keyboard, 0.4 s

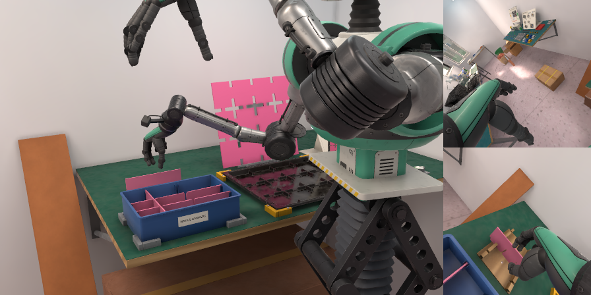R -227 451 1359, -1 100 1, -71 -2 71, 33, tips 15 23 124, 24 70 126, 7 71 125, -10 41 66, -22 39 60. L -83 58 721, 0 100 -1, 98 0 19, 96, tips 15 12 123, 21 -106 124, 4 -106 125, -13 -107 122, -28 -104 102. Base. Camera 592, -1 29 96, 100 3 0

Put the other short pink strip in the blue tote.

R> a5 f14 w42 e18 x1
